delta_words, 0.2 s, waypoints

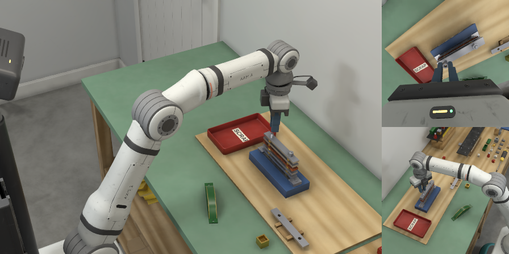R 225 1000 1285, 0 100 0, 2 0 -100, 13. Base. Camera 1154, -1 62 79, 100 1 0

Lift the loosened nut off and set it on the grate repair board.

R right 19 down 4 away 8 cw 23 close 13 B500500500
